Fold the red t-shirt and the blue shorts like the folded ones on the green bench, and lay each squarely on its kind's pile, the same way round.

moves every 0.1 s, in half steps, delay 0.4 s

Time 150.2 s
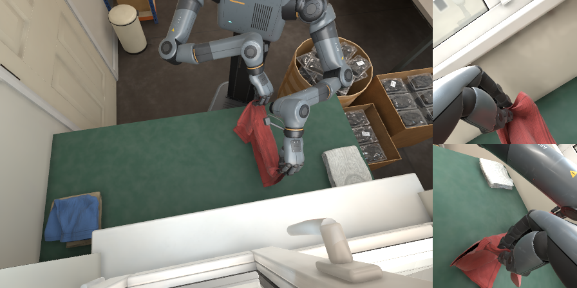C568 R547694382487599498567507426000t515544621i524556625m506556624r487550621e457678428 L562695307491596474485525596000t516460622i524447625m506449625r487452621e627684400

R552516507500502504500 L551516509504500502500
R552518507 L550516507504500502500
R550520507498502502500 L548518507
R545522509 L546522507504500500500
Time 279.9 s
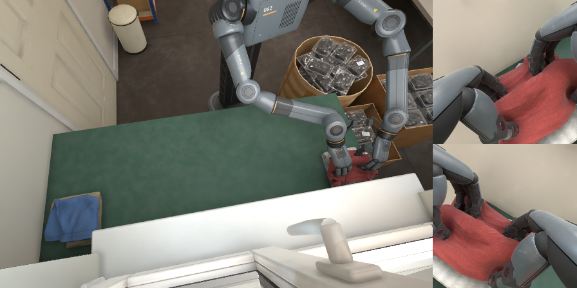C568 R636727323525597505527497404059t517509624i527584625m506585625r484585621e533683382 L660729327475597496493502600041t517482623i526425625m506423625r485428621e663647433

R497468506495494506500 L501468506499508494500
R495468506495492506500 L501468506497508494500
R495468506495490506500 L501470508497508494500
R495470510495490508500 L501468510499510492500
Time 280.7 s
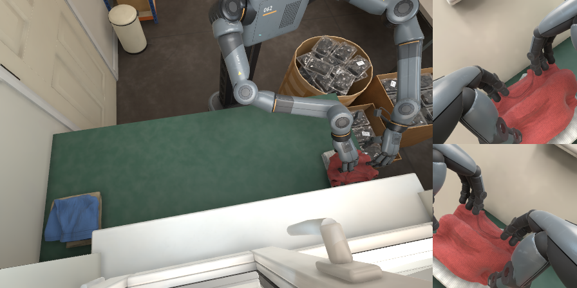C568 R634714324519598501535494407060t517509624i527585625m506585625r484585621e531679379 L661715329481598494501506600060t517492623i527415625m506415625r484415621e667635437

R495486510497494506500 L501486510499506494500
R497494506 L501492506
hold
L498502500
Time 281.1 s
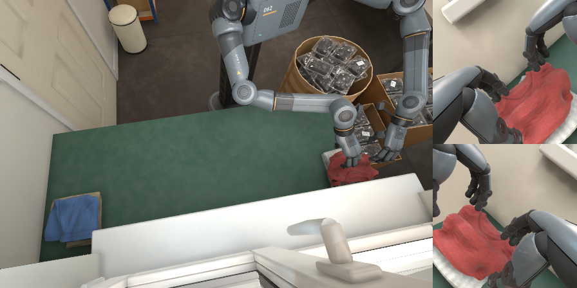C568 R632708327513599499544493410060t517509624i527585625m506585625r484585621e529677377 L662709332489599495511507599060t517492623i527415625m506415625r484415621e669630440

hold
hold
hold
R502498502
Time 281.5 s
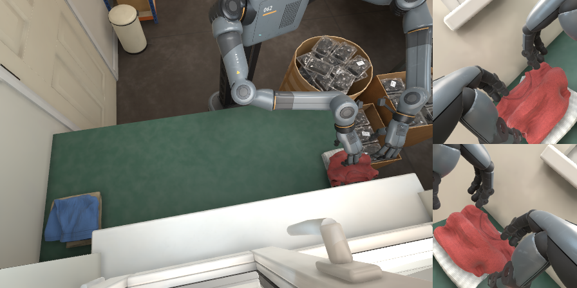C568 R632707328511599498546493411060t517509624i527585625m506585625r484585621e529677377 L662708333490599494513507599060t517492623i527415625m506415625r484415621e670629441

hold
hold
hold
R499500508t500495500i501505500m500505500r500505500 L499500508498500502500t500505500i500495500m500495500r500495500
R498500516496502498500t500489500i501511500m500511500r499511500 L498500518t500510500i501490500m500489500r499490500
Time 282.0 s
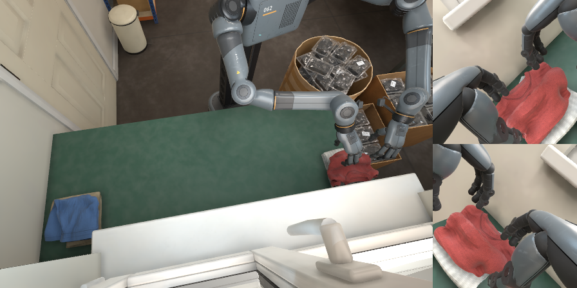C568 R632707328511599498546493411060t517509624i527585625m506585625r484585621e529677377 L662708333490599494513507599060t517492623i527415625m506415625r484415621e670629441

R496502522494502495500t500486500i501512500m500514500r499513500 L497502528494498501500t500514500i501486500m500486500r499487500
R496502524494504495500i501510500r499510500 L495502530492496503500r499490500
R496506524494504495500 L495506530494496503500
R498508524494504495500 L497508528494496503500
R496514524494504495500 L497514528494496503500
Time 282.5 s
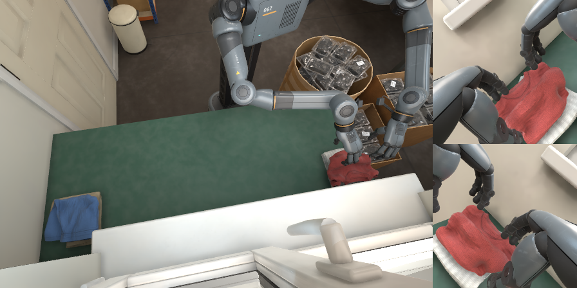C568 R632707330512599496545491411074t517502624i528592625m506592625r483593621e527679377 L662708335489599493513509599074t517498624i528408625m506408625r483408622e672628445

R496516524496504496500 L495518528496496502500
R496522524496504496500 L495522526496496502500
R496526520496502496500 L496528522496496504500
R499528514496502496500 L496530516496496504500
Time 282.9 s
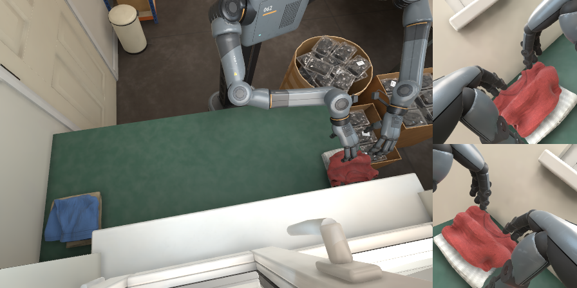C568 R631708335516598492542486410090t517494624i528600625m506600625r483600621e525682379 L661710342487598487509514599090t517506623i528400625m506400625r483400622e676629452

R499530508 L499528510
R499530506498502498500 L499528506
R498528504 L498528504498500500500
R498528504e498504504 L498528502
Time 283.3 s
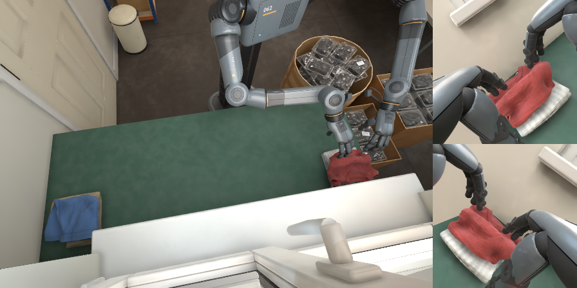C568 R630713340519598489539482410090t517494624i528600625m506600625r483600621e522687382 L660715347486598483506518598090t517506623i528400625m506400625r483400622e678633457

R500530502e498502502 L500530502
R500532502498500500500 L500532502498500500500
R500530502 L500532502
R500524502 L500526502
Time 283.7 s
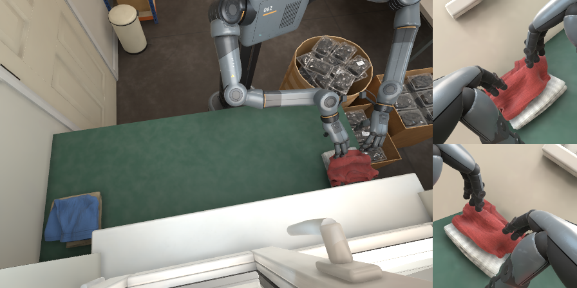C568 R630720341520597487537480409090t517494624i528600625m506600625r483600621e521689384 L659721348486597481505519598090t517506623i528400625m506400625r483400622e679639458

R500518500 L500518502
R500510500
hold
hold
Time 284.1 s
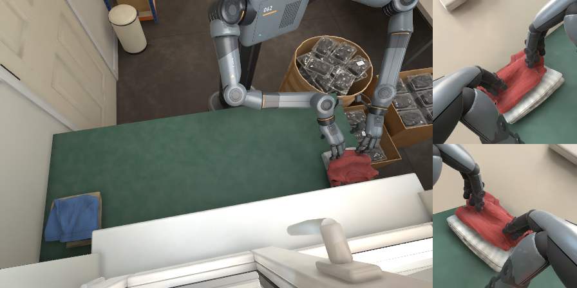C568 R630726341520597486537479410090t517494624i528600625m506600625r483600621e521690385 L659728348486597481505520598090t517506623i528400625m506400625r483400622e679645458

L500500500
hold
hold
hold
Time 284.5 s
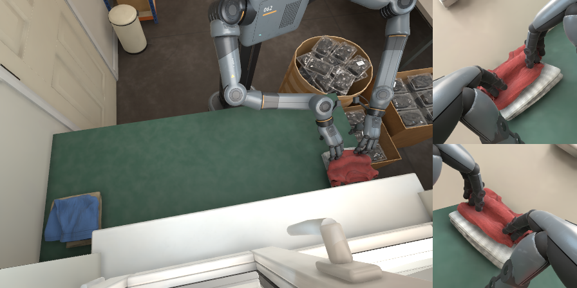C568 R630728341520597486537479410090t517494624i528600625m506600625r483600621e521691386 L659730349486597480505520598090t517506623i528400625m506400625r483400622e678647458

hold
R500504500 L498506500
R500508500 L498512498
R500508500 L500514498
R500504500 L500510500
L498508500
R498502502 L498506500
L500504500
R500502500 L500504500
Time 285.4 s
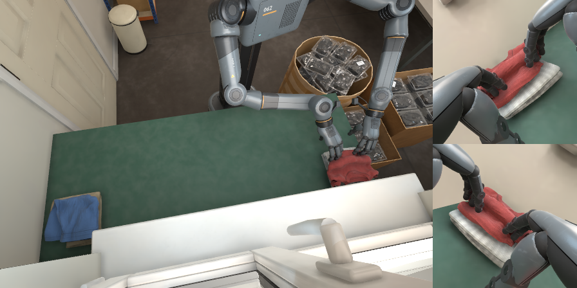C568 R630730341520597486537479410090t517494624i528600625m506600625r483600621e521691386 L659732348486597480505520598090t517506623i528400625m506400625r483400622e678649458

L500504500
L500504498
hold
hold
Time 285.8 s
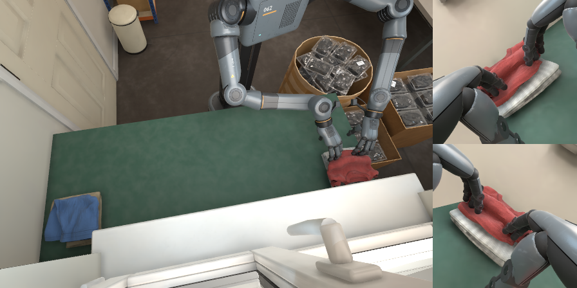C568 R630730341520597486537479410090t517494624i528600625m506600625r483600621e521691386 L659733348486597480505520598090t517506623i528400625m506400625r483400622e678650458

hold
hold
Rm500501500
hold
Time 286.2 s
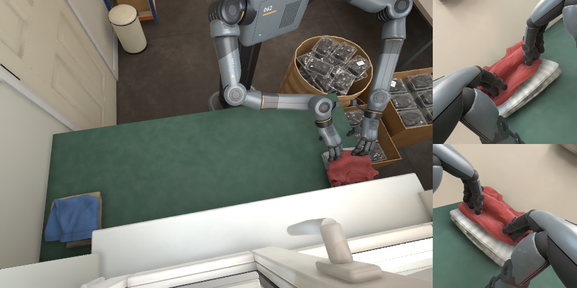C568 R630730341520597486537479410090t517494624i528600625m506600625r483600621e521691386 L659734348486597480505521598090t517507623i528400625m506400625r483400622e678651458

hold
hold
hold
hold
hold
hold
hold
hold
hold
hold
Lm500499500
hold
Rm500499500
hold
hold
hold
hold
Lm500501500
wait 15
Li500501500
hold
hold
Rm500501500
hold
hold
Li500499500
hold
hold
Lm500499500
R500502500
R500506500
R500510500 L500502500
R500510500 L500502502
R500506504 L500502504
R499504508 L499502506i500501500m500501500
R497502510m500499500 L497502506i500501501
R497500514 L497502508
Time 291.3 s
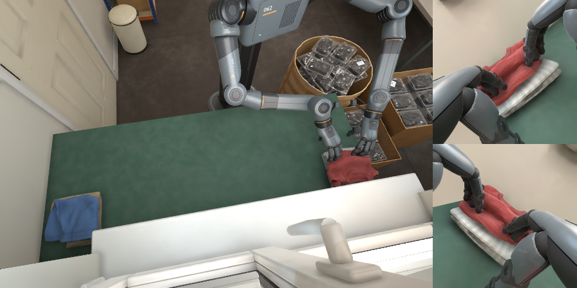C568 R630732341520597486537479410090t517494624i528600625m506600625r483600621e521692386 L659734348486597480505521598090t517507623i528400625m506399624r483400622e678651458

R497500514 L499500510
R499500514 L499500512
R499500514 L497500510i500501500
R498500516 L497500510
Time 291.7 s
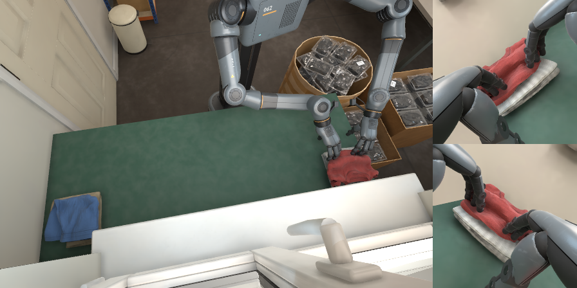C568 R630732344520597486537479410090t517494624i528600625m506600625r483600621e521693387 L659734349486597480505521598091t517507623i528399625m506399624r483400622e678651459

R496498516 L499500510i500500499
R497498514 L499500510
R497500512 L497500508
R499500512 L497500508m500501501
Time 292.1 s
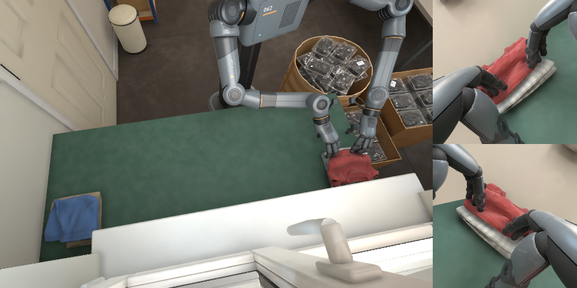C568 R629732347520597486537479410090t517494624i528600625m506600625r483600621e520694388 L658734352486597480505521598090t517507623i528401625m506400624r483400622e679650461

R499500510 L499500506
hold
Lm500502500
L500500500
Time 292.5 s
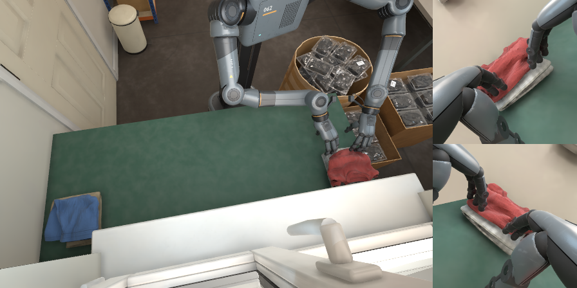C568 R629732350520597486537479410090t517494624i528600625m506600625r483600621e519695389 L658734354486597480505521598090t517507623i528401625m506400625r483400622e679649462

hold
hold
hold
hold
Lm500500499
hold
hold
hold
hold
hold
Lm500500501
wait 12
Lm500500499
hold
hold
hold
hold
hold
Lm500500501
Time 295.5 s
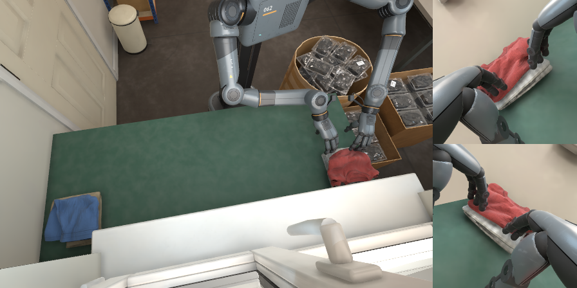C568 R629732350520597486537479410090t517494624i528600625m506600625r483600621e519695389 L658734354486597480505520598090t517506623i528401625m506400625r483400622e679649463

hold
hold
Lm500501500
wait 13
Lm500501500
hold
hold
hold
hold
hold
hold
hold
hold
hold
hold
hold
hold
Lt500499500i500501500m500501500r500499500
R500496500t500506500i499494500m500494500r500495500 L500494500t500493500i499507500m500506500r500505500
R500490500498498502500t500512500i499489500m500488500r501489500 L500488500500500498500t500488500i499512500m500512500r501510499
R500484498498498504500t500511500i499489500m500488500r501489500 L500482500498502496500t500488500i499512500m500512500r501510499
R498480498500498504500t500510500i499490500m500488500r501489500 L500480500t500489500i499511500m500512500r501511500
R500480498500498504500t500504500i499491500m500495500r501491500 L500478500500502496500t500495500i499505500m500505500r501505500
R500482496498498504500t500504500i500497500m500495500r500496500e503488486 L500478500500502496500t500495500i500504500m500505500r500505500
R500482496499496506500t500503500i500497500m500497500r500496500 L500478498502504496500m500501500r501507500
R501480494501494506500t500503500 L500480498503506494500t501485499i499508500m500504500r500504500
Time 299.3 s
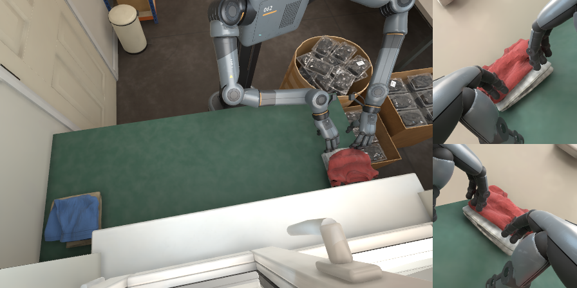C568 R629730350518597485539479410067t517505624i527589625m506588625r484589621e520694388 L658731354488597480506521598065t517494624i527413625m506412625r484410621e680646463

R503478492501492508500t500499500i500500499m500499500 L499476494503506492500t500501500i500501500m500501500
R503478488501492510500t500507500i500496500m500497500 L499478492505506490500t500490499i500506500m500505500
R503480486503494510500t500501500i500499500m500499500 L499478488507508491500t499505500i500497500m500501500
R503480486503494508500t500505500i500497500m500499500 L501478486507508493500
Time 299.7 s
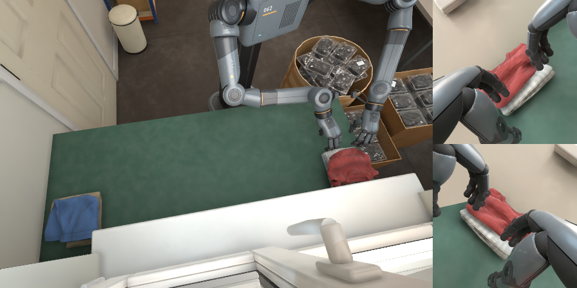C568 R629725349515598486542480411056t517510624i527582625m506582625r484582621e520691385 L658727354490598481509520598054t517488624i527419625m506417625r484418621e680640461

R506480484501492510500t500499500i500501500m500501500 L502480484505508492500m500498500
R506482484501492510500 L500482484505508490500t500503500m500499500
R506486484503494508500m500501500 L502486484505506492500
R504488482503494506500 L500488484505506494500
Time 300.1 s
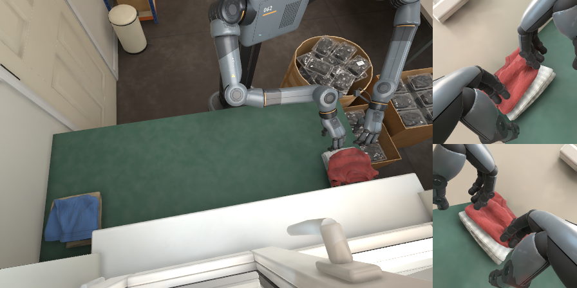C568 R629721347509599488548485413050t517513624i527580625m506580625r484581621e523687383 L659722352496599485516515598045t517483623i526422625m506420625r484419621e678632456

R504492482502494504500 L502490482504506496500
R504492480502496502500 L502492480504504498500
R504494478504498500500 L502494480504502500500
R504496480504496500500 L502496480502502500500
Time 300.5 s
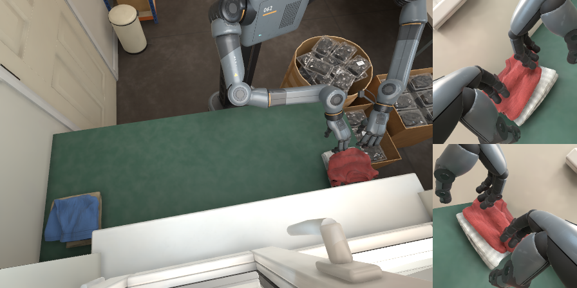C568 R630718343503599490553490416051t517513624i527581625m506581625r484581621e526683380 L659719348500599489521511597051t516487623i527419625m506419625r484419621e675627451

R504496484 L502496482502502500500
R501498486 L501498488502502500500
R501498494500500500500 L501498494
hold
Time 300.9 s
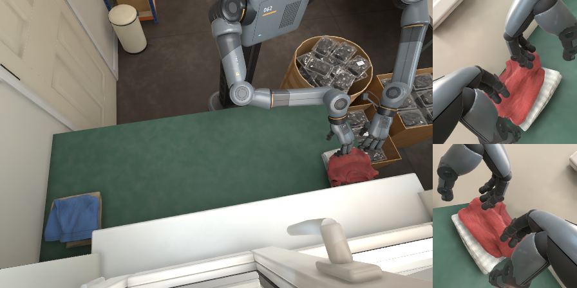C568 R631716339502600492556493418052t517513624i527581625m506581625r484581621e527681379 L660717344501600492524508597052t516487623i527419625m506419625r484419621e673628447

R500500500 L500500500
hold
Rt500503500i500497500m500497500r500497500 Lt500497500i500503500m500503500r500503500
R503502494502500498500t500504500i500498500m500499500r500496500 L498504500502500500500t500495500i500502500m500501500r500505500
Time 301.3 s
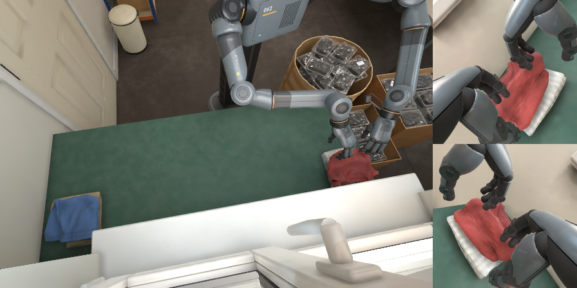C568 R631716337501600493557493418052t517513624i527581625m506581625r484581621e528680379 L660717342501600493526507596052t516487623i527419625m506419625r484419621e672628445

R505504488504500498500t501516498i499491499m500495499 L498510500502502502500t501484498i499509499m500504499
R506506482504500496500t500501500i500499500m500499500 L498514500503502506500t500498500i500502500m500501500
R508510481505500494500t501512498i499492499m500495499 L498518500503500508500t501488498i499508499m500506499
R508512483507498493500t500495500i500502500m500499500 L498518498503500506500t500506501i500498501m500501501
R505514486507498495500 L498520500503500506500i500498500
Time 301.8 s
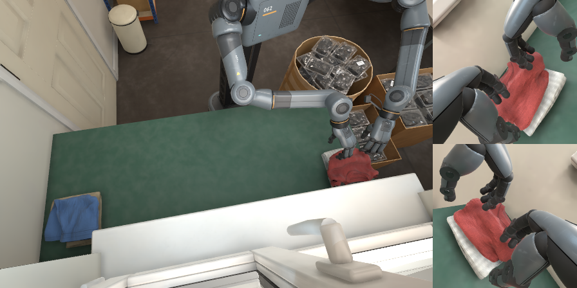C568 R632716336502600494557494418047t517516624i526579625m506579625r485578621e529680379 L660717342501600493526506596046t517484623i526421625m506421625r485422621e672629445

R505516492504500496500t499493501e502496500 L496518500503500506500
R504516498502500496500 L498518500
R502518498 L500520500500500502500
R502520500502500498500 L498520500500500502500
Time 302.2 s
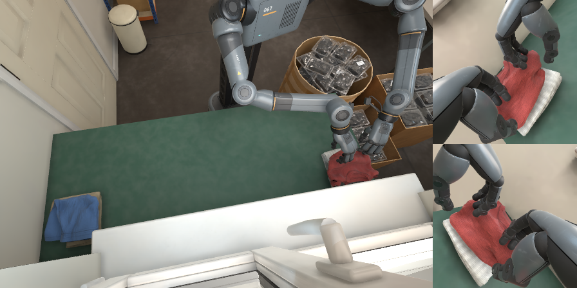C568 R634719332506600498557495418036t517522623i526574624m506575624r485577621e530680379 L659721342495600496526505596036t517478623i526426625m506424624r485423621e672634444

R502520500 L498520500500500502500
R500524498500500498500 L500518500500500502500
R500526500500500498500 L500520502502500502500
R500526500502500498500m500501501 L500518500
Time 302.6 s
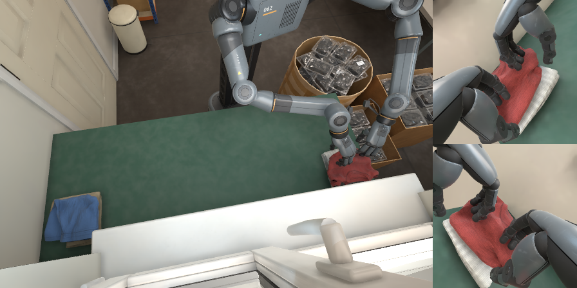C568 R635723331508600500557496418043t517517624i526576624m506576624r485577621e530680380 L659726342492600497526505596043t517483624i526424624m506424625r485423621e671638443

R500522500502500498500 L500516500500500502500
R502516500 L498512500
Lm500500499
Rr500499499
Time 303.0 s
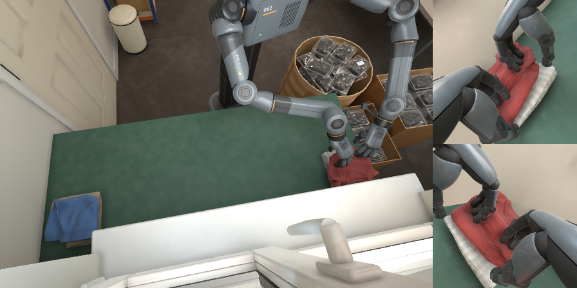C568 R635728331509600501557496418043t517517624i526576624m506576624r485577621e530682381 L658730342491600498526504596043t517483624i526424624m506424625r485423621e671642442

R498502500
hold
Ri500500501
R500502500
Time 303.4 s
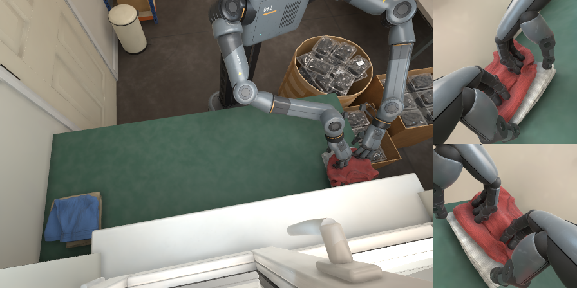C568 R635730331510599502557496418043t517517624i526576624m506576625r485577621e531683381 L658732342490599498526505596043t517483624i526424624m506424624r485423621e671643442

Rm500501500r500501501
Li500499501m500500501
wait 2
R500500498t500503500i500495499m500498500r500498500 L500498500t500497500i500503500m500502500r500502500
R502500496t500508500i499490499m500492500r501492500 L500494498t500492500i499509500m500508500r501508500
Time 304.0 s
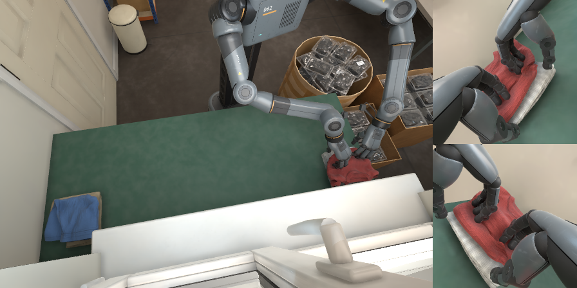C568 R635730331510599502557496418043t517517624i526577625m506577625r485577621e530683381 L658732342490599498526505596043t517483624i526423625m506423625r485423621e671643442

R503500494t500512500i499488500m500488500r501488500 L498494496t500491500i499510500m500509500r501509500
R503500494t500507500i500495500m500490500r500495500 L499498494t500491498i499507498m500503499
R505500494t500504500i500496500m500495500r500494500 L499500492t500499500i500504499m500502500r500501500
R505500494t500502499i500496499m500499500r501494500 L499500492t500498500i500503500m500505500r500504500
R503502494t501511497i499491498m500498499r501492500 L499500494m500505500
R503502494t500502500i500498500m500499500r500498500 L499502494t500497500m500504500
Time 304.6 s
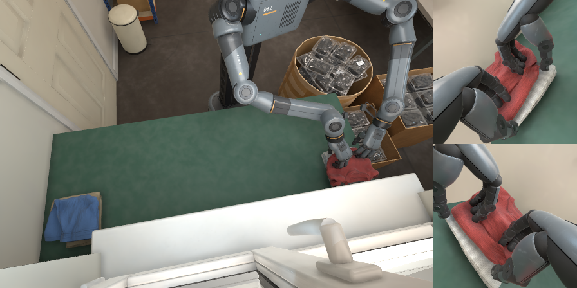C568 R635730331510600502557496418025t517526624i525567625m506568625r486568621e531682381 L658731341490599498526505596028t517476624i525432625m506431625r485431621e671643442

R505500494t501508498i500496499m500498499r500497500 L499502494t501490498i500506498m500503499r501506500
Rt501508498i500496499m500497500r500497500 L498502496t502479494i499513496m500506498r501506500
R502502498t501506498i500497499 Lt500501500i500501500m500501500r500501500
Rt500501500i500499500m500499500r500498500 Lt500502501i500500501m500501500r500503500
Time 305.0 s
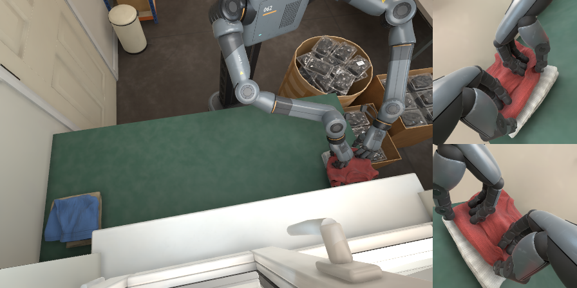C568 R636730329510600502557496418013t517533622i525561624m506564624r486561621e533681381 L658731340490599498526505596021t517473623i525435625m506435625r486435621e670643441

R500500500t499497502m500500501r500498500 Lt500501501i500500501m500502500r500504500
Rt499496502i500501501m500501501 Lt500498500i500502500m500502500
Rt499496501r500498500 Lt500499500r500503500
Rt500498500m500499500r500498500 Lm500501500r500503500
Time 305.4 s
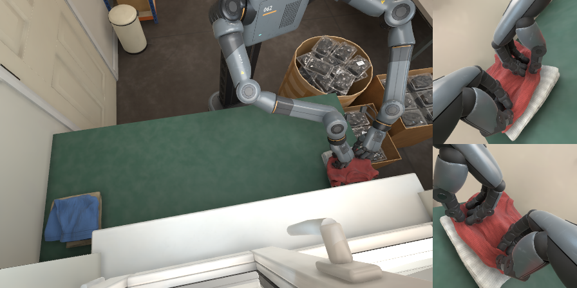C568 R637730329510600502557496418004t518539621i525558623m506560623r486558621e533681381 L658731339490599498526505596006t518463621i525442623m506438624r486439621e669644440

R500502500 L500502500t499503501i500499500
R500504500 L500506500
R500506500t500499501m500501501 L498512500t499503501
R500506500 L498514500i500499501m500500501
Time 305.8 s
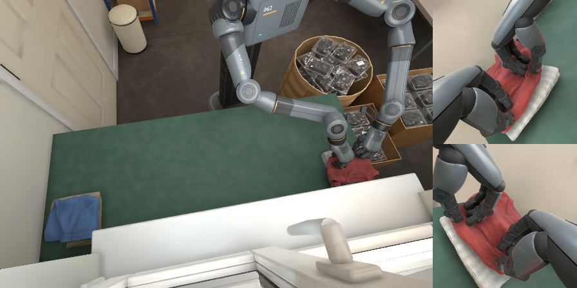C568 R637730329510600502557496418009t517534623i525559624m506560624r487556621e533681381 L658731339490599498526505596006t518464622i524443624m506440624r487444621e669644440

R500506500 L500512500
Rr500499500 L500508500
Rm500499500 Lr500501500
Li500501500m500501500
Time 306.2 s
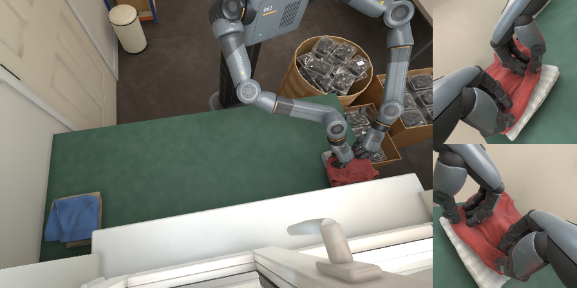C568 R637731329510600502557496418010t517533623i525559624m506560624r487555621e534681382 L657733339490599498526505596009t517467623i525442624m506441624r487446621e669645440

R500504498
Rr500499499 L500506500r500501500
R500504500
Li500499500
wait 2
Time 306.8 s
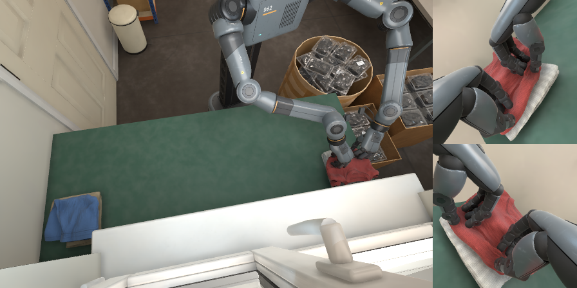C568 R637731329510600502557496418009t517533624i525559624m506559624r487554621e534681382 L657734339490599497526505596008t517467623i524443624m506442624r487447621e669646440

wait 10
R498504500488502497500
R498504502475504493500
R497506506469504493500
R499506508468504495500
R499504508468504495500
